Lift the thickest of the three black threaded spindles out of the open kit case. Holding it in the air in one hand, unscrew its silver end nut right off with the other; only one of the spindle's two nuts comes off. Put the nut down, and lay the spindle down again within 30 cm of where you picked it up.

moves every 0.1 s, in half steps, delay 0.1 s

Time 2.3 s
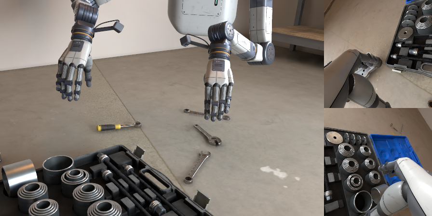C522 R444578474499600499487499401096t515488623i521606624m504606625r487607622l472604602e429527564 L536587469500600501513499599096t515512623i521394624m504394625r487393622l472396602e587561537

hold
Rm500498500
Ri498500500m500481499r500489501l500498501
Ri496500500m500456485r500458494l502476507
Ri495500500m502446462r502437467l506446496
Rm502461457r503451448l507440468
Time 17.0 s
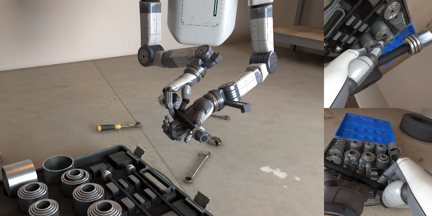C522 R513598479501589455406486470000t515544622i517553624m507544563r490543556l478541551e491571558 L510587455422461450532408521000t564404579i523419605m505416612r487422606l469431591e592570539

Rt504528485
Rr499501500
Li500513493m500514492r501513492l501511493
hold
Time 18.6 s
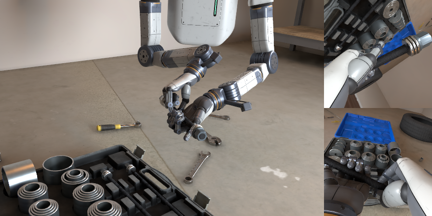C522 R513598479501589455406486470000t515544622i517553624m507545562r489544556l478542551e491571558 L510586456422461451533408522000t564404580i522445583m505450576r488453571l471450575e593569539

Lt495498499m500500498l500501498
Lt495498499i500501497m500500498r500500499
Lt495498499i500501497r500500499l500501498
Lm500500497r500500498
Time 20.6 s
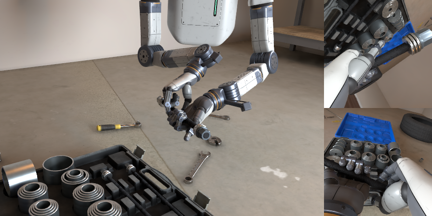C522 R513598479502590456406486469020t515524624i515573625m507544566r490542560l478541553e491571558 L510586456422460452533408523000t565404579i522451576m505453569r488455564l471452568e592570539

Rm500500506r501498508 Lr500500498l500500499
R498502500r500500507l500500502 Li500501497m500500497
Rm500500503r500500506 Lr500500498
Rl501500502 Li500501497m500500497l500500499
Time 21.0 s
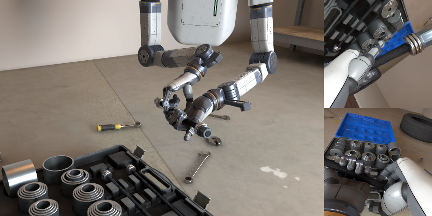C522 R514598479501590456406486469028t515518624i515576625m507544573r490540568l478540557e492571558 L509586456423460451533409524000t565404579i522452574m505454569r488456562l470452568e592570540

R498498502r500500503 Lr500500498
R498494506r500500501 Lm500500497r500500498
R498484510r500501500 Li500501497m500500497l500500499
R498474514l500499501 Lm500500497r500500498
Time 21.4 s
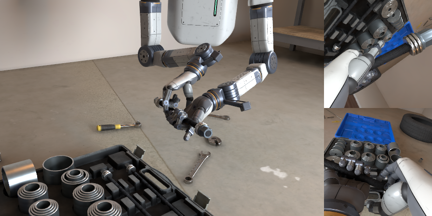C522 R513597480501590456406486469028t515517624i515576625m507543575r490540571l479540559e491571559 L509586456423460451533409523000t565403579i522453573m505455568r488456561l470452567e592570540

R498460516498498498500r500501497 L502504500502504498500m500500497l500500499
R496452516500496498500 L504504502498506496500i500500497r500500498l500500499
R494452508502490496500r500500498 L506506504492508494500i500500497m500500497
R492456496500484494500r500499498e470498483 L506506506488512494500r500500498l500500499
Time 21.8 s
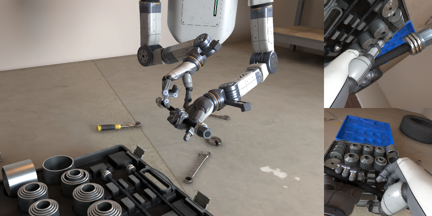C522 R513588483504590456407488467028t515517624i515576625m507543575r490541568l479539560e490571560 L510586456421459454532409525000t564403579i522455572m505456567r488457560l470452565e593569539

R490462490500482492500e464498477 L506508508486516492500i500500497m500500497
R488464488502482492500e472498483 L508506508482518490500r500500498l500500499
R488466488502482492500e480498488 L508506510478522490500i501500497m500499497l500500499
R490466488502482492500e480496488 L508504510476522488500m500499497r500499498
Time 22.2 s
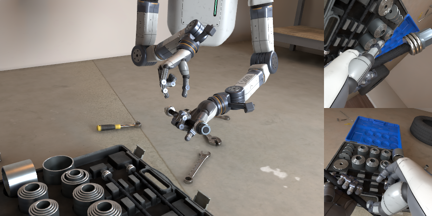C522 R511579482515590458411493454027t515517624i515576625m507543575r490540567l479539560e484571556 L511588459414459471531411534000t564403579i522455571m505457565r488458558l470452564e593569539

R490468486502482490500e472494479 L508504512474522488500i500500497m500499497l500500499
R490466486500482490500e470494475 L510504512474524488500i500500497r500499498
R490468488502482492500 L510506512476524488500i500500497m500500497l500500499
R488468488502482492500 L508504510474522488500i500500497r499499498
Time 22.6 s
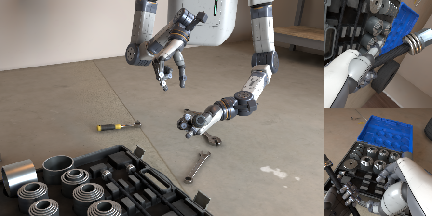C522 R510572479527589462418500442027t515517624i515576625m507543575r490540567l479539560e479570551 L513589463408462495532418547000t564403579i522456569m505457564r488458557l470451564e593569536

R488468488502482492500 L506504512474522488500m500499497l500500499
R490466488500482492500 L508502512474522488500i500500497m500499497r500499498
R490468486500482492500 L508504512474522488500
R490468486502482492500 L508502512474524488500i500500497m500499497r500499498l500500499
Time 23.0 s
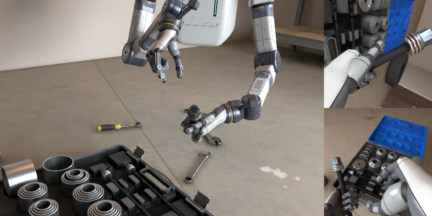C522 R508564476537587468428506431027t515517624i515576625m507543575r490540567l479539560e476568547 L515591466406470518535426558000t564403579i522457567m505457561r488457555l470451563e594567532

R490468486502482492500 L508502514474524488500i500500497
R490468488502482492500 L506502512474522488500m500499497r500499498
R490472488502482492500 L506502512472522485500i500500497
R492480488502482490500 L506502512472522485500m500499497r500499498
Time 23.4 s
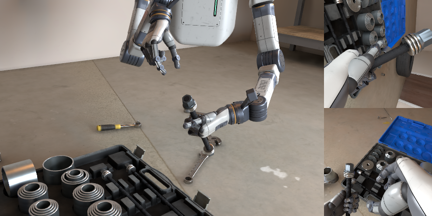C522 R506557474547585475438511422027t515517624i515576625m507543575r490540567l479539560e474566541 L516592470410483539540437566000t564403579i522458564m505457558r488457554l470451563e595566527

R496492488502482490500 L506500514472524487500i500500497
R498500488500482492500 L506500514472524487500m500499498
R498508488500482492500 L508500512472522485500i501500497m500499498r500499498
R500512490502482492500e486498508 L506500514472522485500m500499498
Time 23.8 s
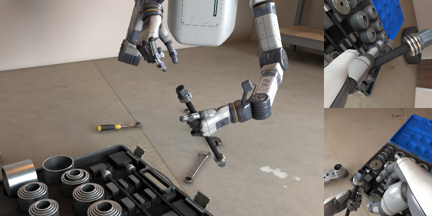C522 R505556471555582484451516414027t515517624i515576625m507543575r490540567l479539560e473566541 L518593474417500556548448570000t564403579i522458561m505457556r488457553l470451563e597564523

R500514490502484492500 L504500514474520488500i500499497m500499498
R500514490500484492500 L506500512476518490500m500499498r500499498l500500499
R500512492500486492500 L506502510478516490500t500501500i500499498
R500508492502488494500 L502498506482514492500i500499498m500498499
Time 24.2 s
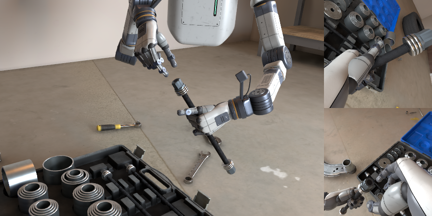C522 R506559469562578493464520409027t515517624i515576625m507543575r490540567l479539560e471565542 L520595478427517567555457571000t564403580i522458559m505457553r488457552l470452563e598562522

R500506494502492496500 L502498504486510494500
R500504496500494498500 L502498504490506494500
Lr500499498
hold
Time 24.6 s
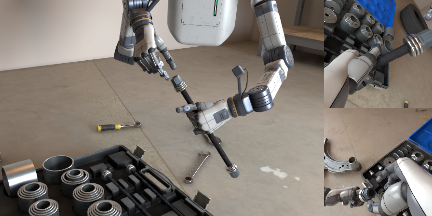C522 R506560468564577497470522407027t515517624i515576625m507543575r490540567l479539560e470565541 L520595479432524569559461571000t562403579i522458558m505457553r488457551l470452563e598562521

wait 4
L500496498
hold
hold
hold
R500502490
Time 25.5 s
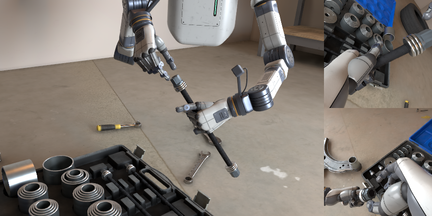C522 R506560468564577497470522407027t515517624i515576625m507543575r490540567l479539560e470565542 L520595479432524569559461571000t562403579i522458558m505457553r488458551l470452563e598562521

R498506476
R495508464
R495510456
R499514456
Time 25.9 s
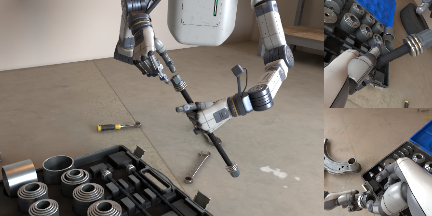C522 R505561462564577497470522407027t515517624i515576625m507543575r490540567l479539560e471563537 L520595479432524569559461571000t562403579i522458558m505457553r488458551l470452563e598562521

R503518462
R508518478
R514516496
R512508512
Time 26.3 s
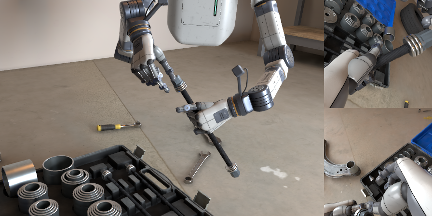C522 R506565456564577498470522407028t515517624i515576625m507543575r490540567l479539560e472563535 L520595479432524569559461571000t563403579i522458558m505457553r488458551l470452563e598562521

R512496520
R516486526
R519484532t500497500e492502510
R507496538e472502523 L502498496498500496500
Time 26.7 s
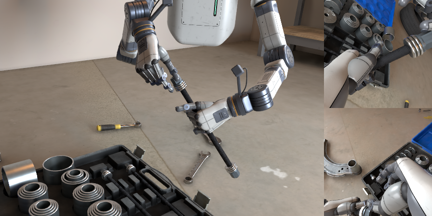C522 R509564460564577497470521407023t516522624i515576625m507543575r490540567l479539560e472564538 L520595479433525570559462571000t564404579i522459558m505457553r488458551l470452563e598562521

R487512536t499496500e469504537
R472522517t498497500
R466524495
R476518474t498501500 Li500499500m500499501r500499501
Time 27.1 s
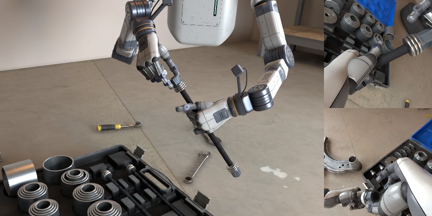C522 R506567466564577497470522407032t516513624i515576625m507543575r490540567l479539560e467565544 L520595479433525570559461571000t564404579i522458558m505457553r488458551l470452563e598561521

R491504458t498504500 L500496500
R513486462t500506500
R528472477t503509500 Li500499498m500498499r500499497
R532470505t506506500
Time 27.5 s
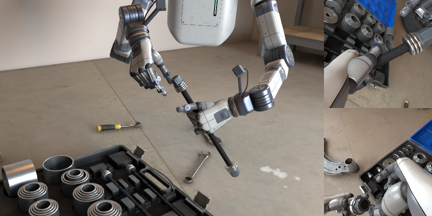C522 R506566459564577497470522407029t509516624i515576625m507543575r490540567l479539560e468563538 L521594478432524569559461571000t564404578i522458558m505457553r488457553l470452563e598561521

R527478529t506501500
R509496540t504497501 Li501498499
R489510538t500495501
R474522520t498495500 Ll500500499
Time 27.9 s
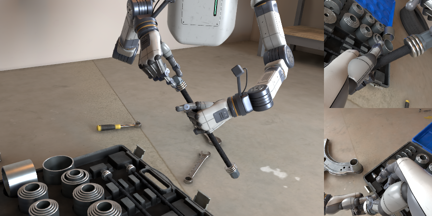C522 R509564465564577497470521407024t519521624i515576625m507543575r490540567l479539560e468564542 L520595479433525570559461571000t564404579i522458558m505456552r488457551l470452563e598561521

R468526495
R476518474t497500500
R493502460t498503500
R513486464t500504500
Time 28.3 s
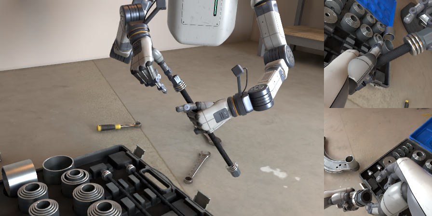C522 R504568462564577497470522407031t513514624i515576625m507543575r490540567l479539560e467564541 L520594478432524570559461571000t564404579i523458557m505456552r488458551l470452562e598561520

R528474479t502504500
R532472505t504502500
R525478528t505499500
R507496540t502496500
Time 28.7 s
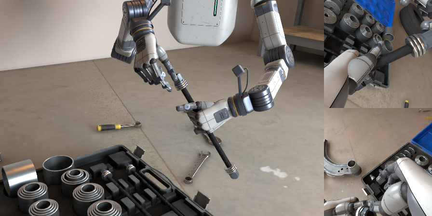C522 R509563460564577497470521407023t516522624i515576625m507543575r490540567l479539560e469563537 L520595479433525570559462571000t564404579i523458557m505457552r488458551l470452562e598562521

R489510540 Ll500500499
R474522520t498496500
R468526495t497498500
R475518472
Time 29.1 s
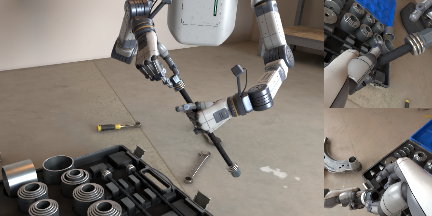C522 R506566466564577497470522407031t517514624i515576625m507543575r490540567l479539560e466564544 L520595479433525570559461571000t564404579i523458558m505456552r488458551l471453562e598561520

R493502460t498503500
R513486464t500504500
R528474479t502504501
R532472505t505502501
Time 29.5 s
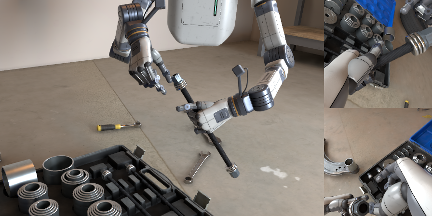C522 R505566459564577497470522407027t511518624i515576625m507543575r490540567l479539560e468562537 L521594479432524570559462571000t565404579i523458557m505457552r488458551l471453562e598562521

R525478528
R507496540t502496500
R487512540t500496500
R474522520t499497500
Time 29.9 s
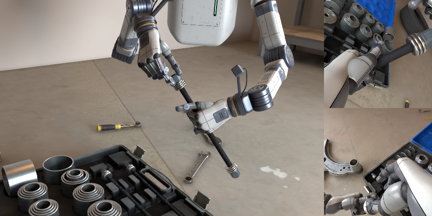C522 R508563465564577497470522407026t518519625i515576625m507543575r490540567l479539560e468564541 L520595479433525570559461571000t564404579i523458558m505456552r488458551l471453562e598561521

R468524495t498498500 Ll500500499
R477516472t497501500
R493504460
R513486464t500505500
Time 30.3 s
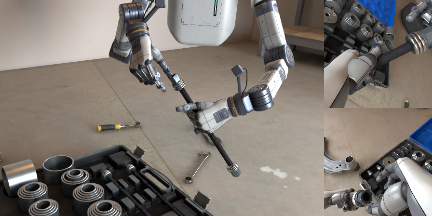C522 R503567462564577498470522407032t513513625i515576625m507543575r490540567l479539560e466563541 L520594478432524569559461571000t564404579i523458557m505456552r488458551l471453562e598561520

R528474479t503504500
R532472505
R525480528t504499500
R507496540t502497500
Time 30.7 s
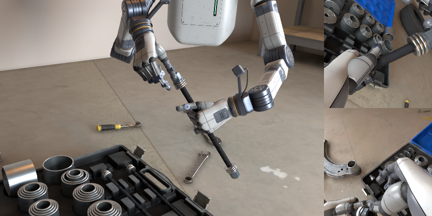C522 R508562460564577497470521407024t516521624i515576625m507543575r490540567l479539560e468563537 L520595479433524570559462571000t564404579i523458557m505457552r488458551l471453562e598562521

R487512540t500497500
R472522519t498497500
R468524495t497498500
R476518474
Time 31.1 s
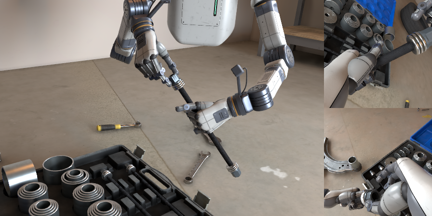C522 R505565466564577497470522407031t517514625i515576625m507543575r490540567l479539560e466564544 L520595479433525570559461571000t564404579i523458558m505456552r488458550l471453562e598561520

R493504460t498503500 Ll500500498
R513486462t500504500
R528474479t503504500
R532472507
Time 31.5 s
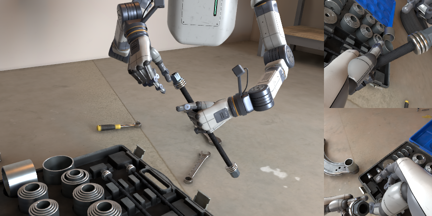C522 R504565459564577497470522407027t511518624i515576625m507543575r490540567l479539560e467562537 L521594479432524570559462571000t564404579i523458557m505457552r488458550l471454561e598562521

R525478530t504499500
R507496540t502497500
R487512538t500497500
R474522520t499497500
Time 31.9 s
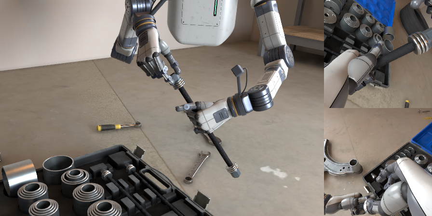C522 R508562465564577497470522407026t518519624i515576625m507543575r490540567l479539560e467564541 L520595479433525570559461571000t564404579i523458558m505456552r488458550l471454561e598561521

R468524495t498499500
R477516472t497501500
R491504460t498503500
R513486464t500505500
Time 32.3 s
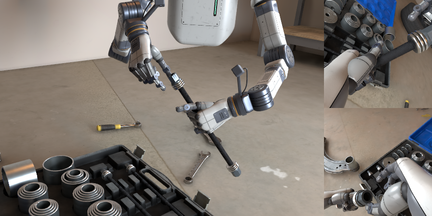C522 R502566462564577498470522407031t513514624i515576625m507543575r490540567l479539560e465563541 L520594478432524569559461571000t564404579i523458557m505456552r488458550l471454561e598561520

R528474481t502504500
R532472505t505502500
R525478528
R507496540t502496501
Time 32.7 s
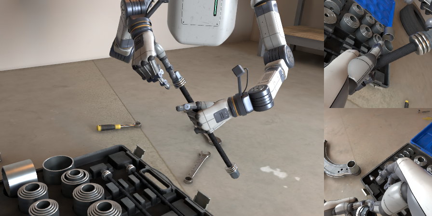C522 R507561460564577497470521407024t516521624i515576625m507543575r490540567l479539560e468562537 L520595479433524570559462571000t564404579i523458557m505457552r488458550l471454561e598562521

R491510540 Li500498499
R487512528t499496500
R492506516t498498500
R502498512t498499500 Li500499500m500499501r500499501
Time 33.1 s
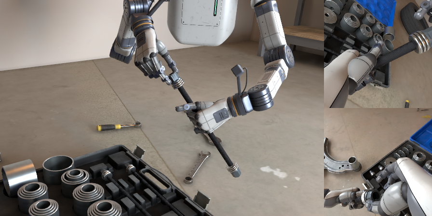C522 R506563467564577497470522407028t517517625i515576625m507543575r490540567l479539560e466564543 L520595479433525570559461571000t564404579i523458557m505456552r488458550l471454561e598561521

R510494512t498501500
R508494510t499501500
Li500498499m500498500r499499497
R500500500
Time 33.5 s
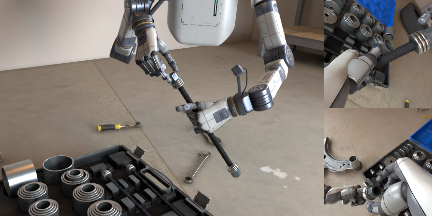C522 R507562470564577497470521407028t515517625i515576625m507543575r490540567l479539560e466564544 L520595479433525570559461571000t564404579i523458558m505457553r488458552l471454561e598561521

Lr500499497
R500500498
R496506488
R490512478
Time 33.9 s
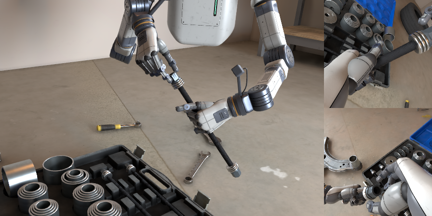C522 R507562469564577497470522407028t515517625i515576625m507543575r490540567l479539560e466564543 L520595479433525570559461571000t564404579i523458557m505456552r488458550l471454561e598561521

R480518480
R472522485
R478516476t500503500
R493504462
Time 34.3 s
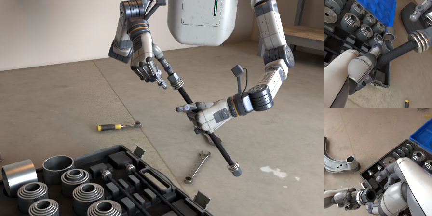C522 R503567465564577498470522407030t514515625i515576625m507543575r490540567l479539560e465564543 L520595479432524570559461571000t564404579i523457557m505457552r488458550l471454561e598561521

R513486466t501504499 Li500499500m500499501r500499501
R526476480t503503499
R532474505
R525480528t503497501 Li500498499m500498500r500499497
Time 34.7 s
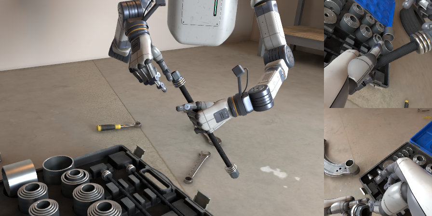C522 R506563459564577497470522407023t514522623i515576625m507543575r490540567l479539560e467562537 L520595479432524570559462571000t564404579i523458558m505457553r488458551l471454561e598562521

R507496540t501495501
R487510540
R474522520t498497500
R468526495
